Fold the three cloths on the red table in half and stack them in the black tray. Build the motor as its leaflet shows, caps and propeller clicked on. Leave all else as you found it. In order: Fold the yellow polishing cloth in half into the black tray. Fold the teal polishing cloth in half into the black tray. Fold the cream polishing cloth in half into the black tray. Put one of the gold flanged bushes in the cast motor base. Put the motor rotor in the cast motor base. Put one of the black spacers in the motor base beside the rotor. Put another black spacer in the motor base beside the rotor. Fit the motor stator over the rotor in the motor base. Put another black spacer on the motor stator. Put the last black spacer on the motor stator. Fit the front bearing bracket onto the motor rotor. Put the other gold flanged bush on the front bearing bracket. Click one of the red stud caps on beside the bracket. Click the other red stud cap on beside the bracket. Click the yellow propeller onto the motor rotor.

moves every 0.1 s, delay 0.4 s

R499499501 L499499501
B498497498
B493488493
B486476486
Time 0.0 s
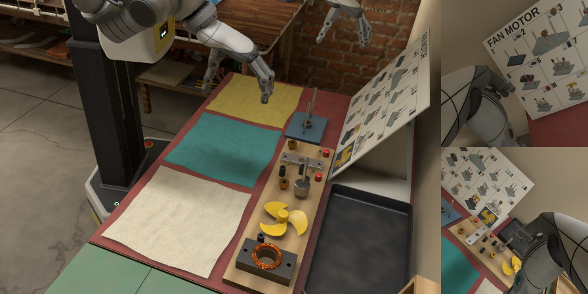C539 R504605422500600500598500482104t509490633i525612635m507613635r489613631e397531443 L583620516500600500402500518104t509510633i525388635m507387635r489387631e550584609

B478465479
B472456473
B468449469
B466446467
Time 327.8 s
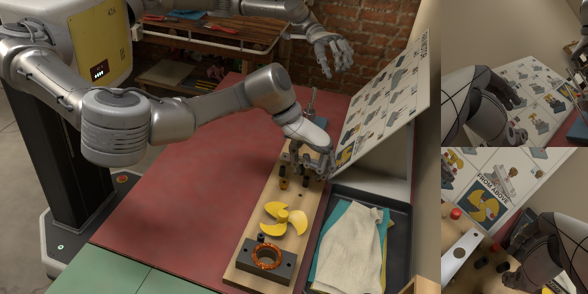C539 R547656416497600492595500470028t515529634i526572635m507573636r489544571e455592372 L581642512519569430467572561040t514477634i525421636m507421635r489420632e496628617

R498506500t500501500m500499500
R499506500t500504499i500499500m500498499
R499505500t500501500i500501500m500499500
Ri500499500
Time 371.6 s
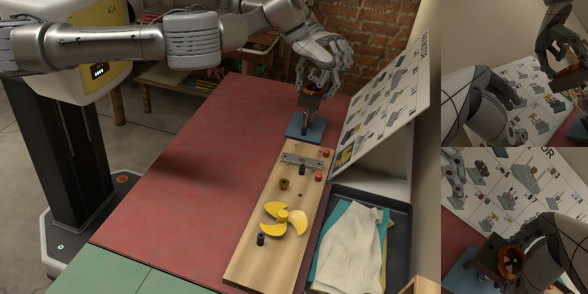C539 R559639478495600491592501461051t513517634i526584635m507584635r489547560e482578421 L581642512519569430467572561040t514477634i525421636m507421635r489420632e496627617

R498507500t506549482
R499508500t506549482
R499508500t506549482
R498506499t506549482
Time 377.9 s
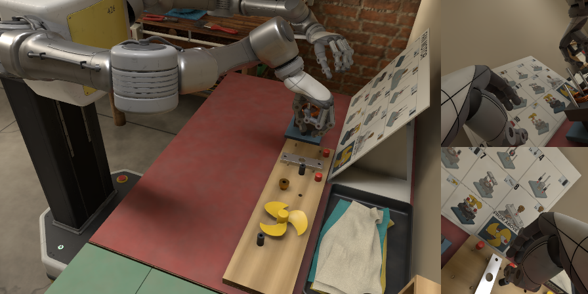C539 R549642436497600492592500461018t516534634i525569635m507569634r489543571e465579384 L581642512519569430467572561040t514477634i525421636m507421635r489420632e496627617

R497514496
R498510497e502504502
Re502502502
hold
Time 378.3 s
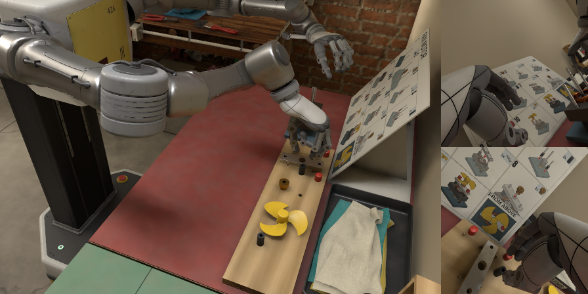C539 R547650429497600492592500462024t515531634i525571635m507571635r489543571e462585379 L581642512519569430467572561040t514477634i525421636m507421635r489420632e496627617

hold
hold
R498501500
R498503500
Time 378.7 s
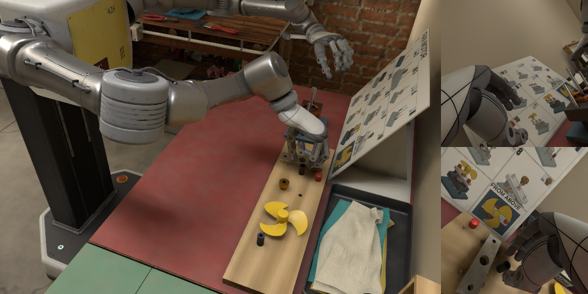C539 R547656427497600492592500462024t515531634i525571635m507571635r489543571e461587379 L581642512519569430467572561040t514477634i525421636m507421635r489420632e496627617

R499505499
R499506499
R499506499
R499506499
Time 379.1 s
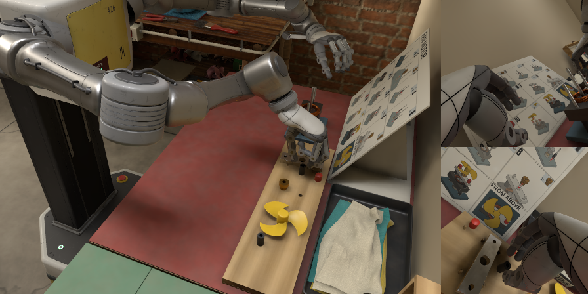C539 R547656427497600492592500462024t515531634i525571635m507571635r489543571e461588378 L581642512519569430467572561040t514477634i525421636m507421635r489420632e496627617

R499505499
R499504500
R499502500
hold
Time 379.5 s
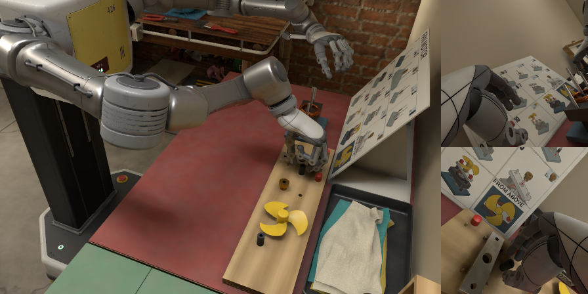C539 R547659427497600492592500462024t515531634i525571635m507571635r489543571e462589378 L581642512519569430467572561040t514477634i525421636m507421635r489420632e496627617

hold
hold
Rt501504500i500497500m500496500
Rt501505500i500496500m500495500
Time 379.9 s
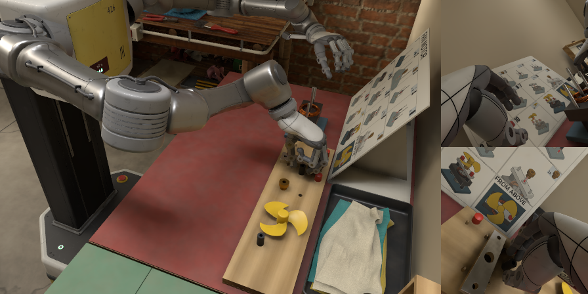C539 R547661427497600492592500462024t515531634i525571635m507571635r489543571e462591379 L581642512519569430467572561040t514477634i525421636m507421635r489420632e496627617

Rt501505500i500495500m500495500
Rt501504500i500495500m500495500
Rt501504500i500495500m500495500
Rt501504500i500495500m500495500
Rt501504500i500495500m500494500
Rt500499500i500495500m500500499
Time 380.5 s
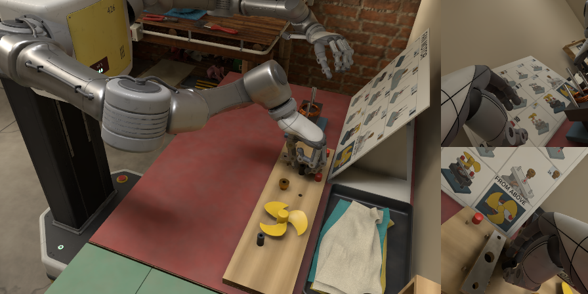C539 R547661427497600492592500462017t516534634i526568635m507567635r489543571e462591379 L581642512519569430467572561040t514477634i525421636m507421635r489420632e496627617

Rt500504498i500499499m499498498
Rt501509497i499498499m499496498r500500497
Rt501510497i499499499m500496499
Rt500506499m500497499r500500497
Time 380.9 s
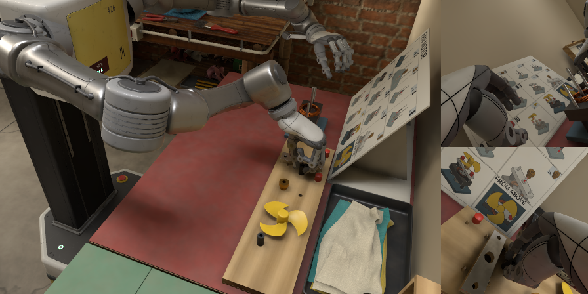C539 R547661427497600492592500462008t516538635i526562636m507562636r489543571e462591379 L581642512519569430467572561040t514477634i525421636m507421635r489420632e496627617

Rt500505499r500500497
Rt500505499r500500497
Rr500500497
hold
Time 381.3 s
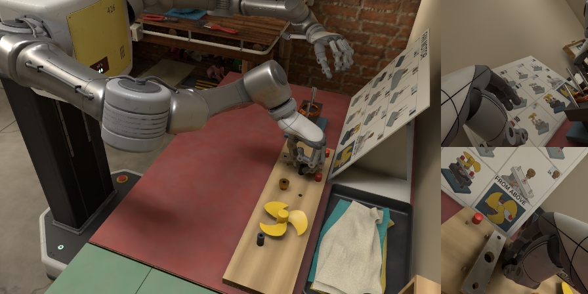C539 R547661427497600492592500462006t517539634i526562636m507561636r489543569e462591379 L581642512519569430467572561040t514477634i525421636m507421635r489420632e496627617

Rt500506499r500501498
R499500500t500506499
Rt500506498r500501499
hold
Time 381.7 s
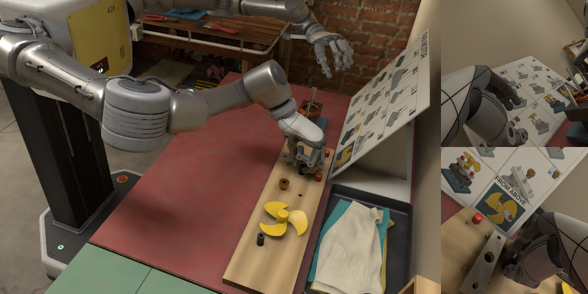C539 R547661427497600492592500462006t517539634i526562636m507561635r489543565e462591379 L581642512519569430467572561040t514477634i525421636m507421635r489420632e496627617

Rt500505498r500501499
hold
Rt500505499
R498497499t500505499
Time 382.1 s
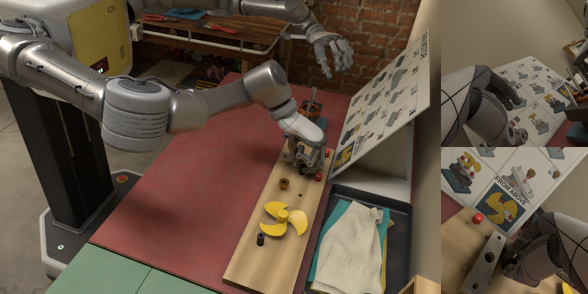C539 R547661427497600492592500462006t517539635i526562636m507561635r489544564e462591379 L581642512519569430467572561040t514477634i525421636m507421635r489420632e496627617

R498495499t500505499
R499492500t500506498
R499490500t499506498
R499487500t499506498
R499484500t499505498i499497499e500488501
R500476501t499505498
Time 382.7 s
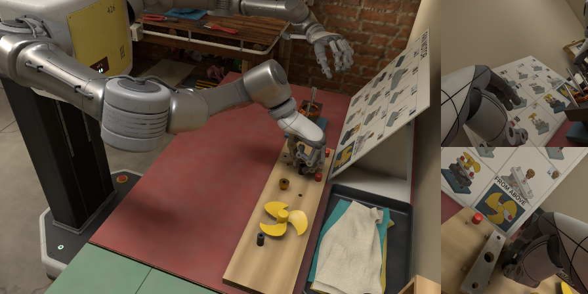C539 R547660427497600492592500462007t517539634i525562636m507561635r489545563e462591378 L581642512519569430467572561040t514477634i525421636m507421635r489420632e496627617

R500469503t499505499
R501467508500498500500t499505499
R501470512500496500500t499505499i500497499
R503472519500494500500t499506498
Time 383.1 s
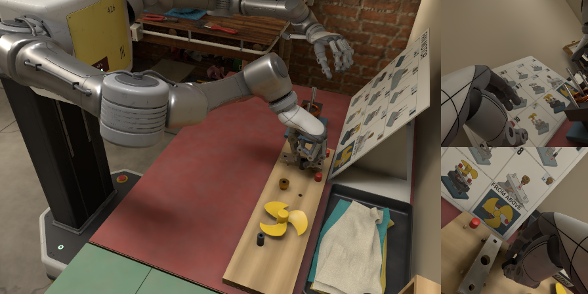C539 R547655427497600492592500462006t517539634i525562636m507561635r489545563e461587378 L581642512519569430467572561040t514477634i525421636m507421635r489420632e496627617

R504475524500494501500t499506498
R505478527500493500500t499506498e511485518
R505482528500492500500t499505498e510490516
R505484529500492500500t499505499e511493517
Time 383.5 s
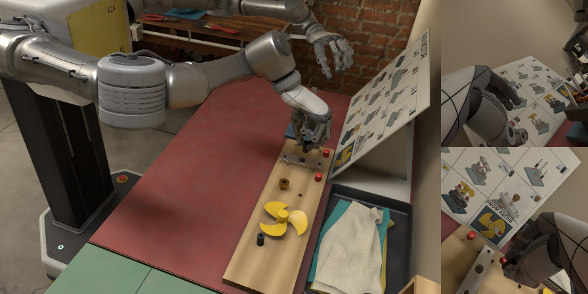C539 R548643430497600492593500464007t517539634i525561635m507561635r489545563e462580380 L581642512519569430467572561040t514477634i525421636m507421635r489420632e496627617

R506485529500492500500t499505499e511496517
R506487530500491499500t499505499e511496518
R507488531500491499500t499506498m500498499e511496519
R507489532500491500500t499506498
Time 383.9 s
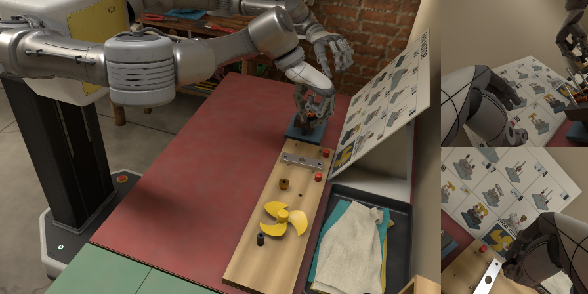C539 R549635440497600492596500472006t517539634i526561635m507561635r489545563e465574386 L581642512519569430467572561040t514477634i525421636m507421635r489420632e496627617

R507492533501491500500t498505498
R507495532501491499500t498505499m500497499
R507496532500492499500t498505499
R508496532500493500500t498505498
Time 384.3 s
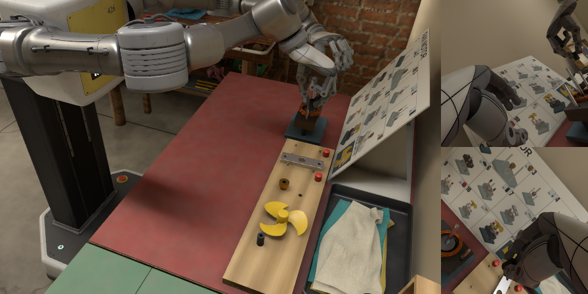C539 R553629454499600491599500486006t517539634i526561635m507561635r489545563e469572393 L581642512519569430467572561040t514477634i525421636m507421635r489420632e496627617

R508497533500493500500t498506498e511501526
R508499532501493499500t498505498e511501526
R508500531501494499500t498505499
R508504527500496499500t498506499
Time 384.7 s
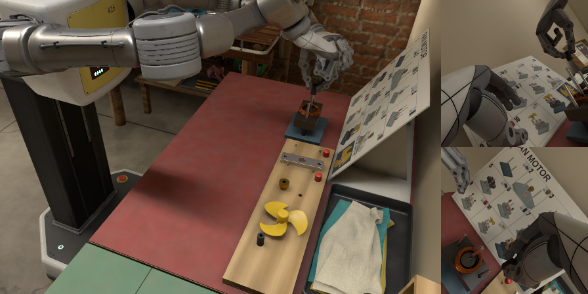C539 R556627467500600491600500498007t517539634i526561635m507561635r489545563e474572402 L581642512519569430467572561040t514477634i525421636m507421635r489420632e496627617

R507509524t498505499
R505513515t498506498
R502514507t498505498
R499512501t498505498
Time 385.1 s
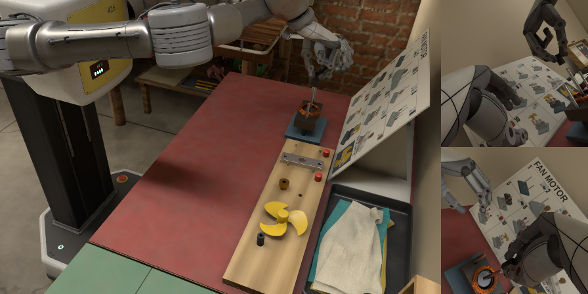C539 R560626480500600491600500507006t517539634i526561635m507561635r489545563e478572412 L581642512519569430467572561040t514477634i525421636m507421635r489420632e496627617

R498508500t498505498
R498504500t498505498
R499501500t498505499
Rt498505499
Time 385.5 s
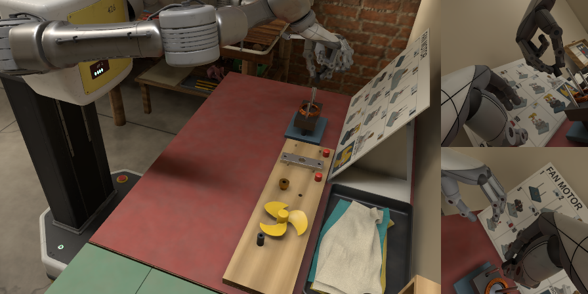C539 R563632488501600491600500509006t517539634i526561635m507561636r489545563e481576419 L581642512519569430467572561040t514477634i525421636m507421635r489420632e496627617

Rt498505499
Rt498506498
R498500499501500498500t498506498
R498501499502500497500t498505498
